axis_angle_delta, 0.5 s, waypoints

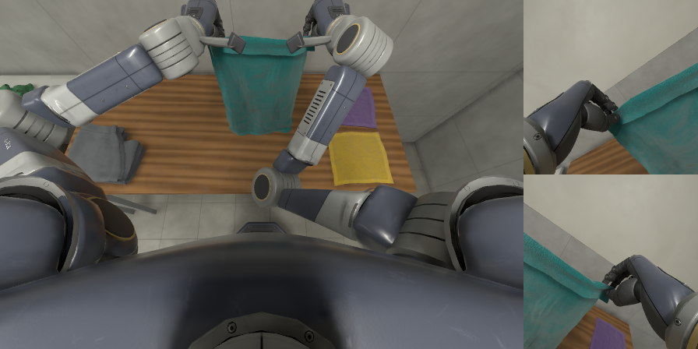R 595 -126 1282, 55 8 -83, 83 4 55, 1, tips 13 39 124, 26 54 125, 4 56 128, -13 50 123, -28 49 109. L 593 112 1281, 54 -9 -84, -84 4 -55, 1, tips 18 -37 125, 23 -54 127, 5 -53 125, -13 -47 122, -27 -49 109. Base. Head 0 69. Camera 90 1 1600, 36 0 -93, 0 -100 0

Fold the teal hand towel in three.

right position: -3.5 0.5 -0.4; rotation: -0.03 1.00 0.03 1.0; gripper: 0.0; thumb: 0.5 3.2 -1.6; index: -0.6 -1.6 -0.7; middle: 0.1 -1.5 -0.7; ring: 0.1 -0.2 -0.1; little: 0.0 0.0 0.0
left position: -3.5 1.1 -0.4; rotation: 0.39 0.92 -0.01 1.1; gripper: 0.0; thumb: 0.1 -3.4 -1.7; index: -0.4 2.3 -1.0; middle: 0.0 0.8 -0.5; ring: 0.0 -0.1 0.0; little: 0.0 -0.1 0.0
base: 0.0 0.0 0.0
head: 0.1 -0.1
